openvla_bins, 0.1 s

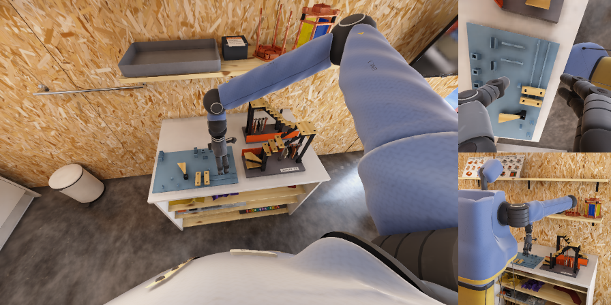R -48 51 847, 0 63 78, 27 75 -61, 97, tips 0 -60 177, 15 59 178, -15 59 178. Head -9 52. Camera 837, 0 -62 -79

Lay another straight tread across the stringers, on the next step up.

114 138 134 128 128 128 163 128 128 128 128 128 128 128 128 128 128 128
